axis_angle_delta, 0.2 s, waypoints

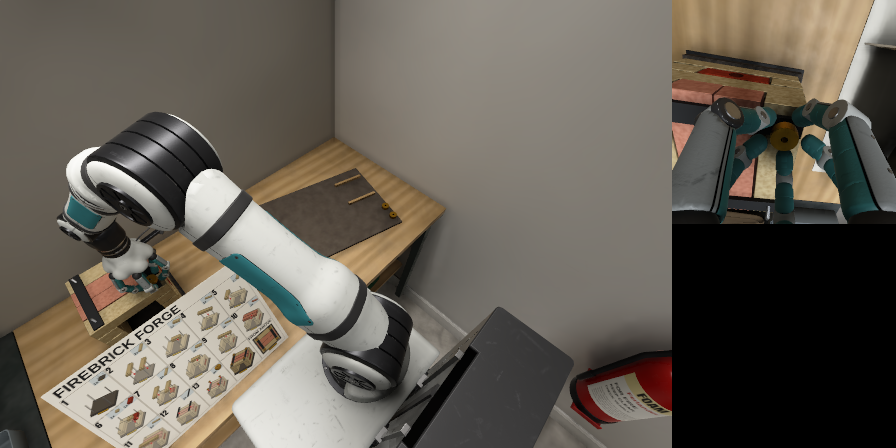R 598 222 181, -1 0 -100, -71 70 0, 36, tips 0 -26 147, 25 -8 147, 15 21 147, -15 21 146, -24 -8 146. Base. Camera -4 136 899, 43 -43 -79, -70 -71 0

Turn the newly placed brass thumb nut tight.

position: 0.0 0.0 0.0; rotation: 0.01 -0.01 1.00 27.0; thumb: 0.0 0.0 0.0; index: -0.1 0.0 0.0; middle: 0.0 0.0 0.0; ring: 0.0 0.0 0.0; little: 0.0 0.0 0.0
base: 0.0 0.0 0.0
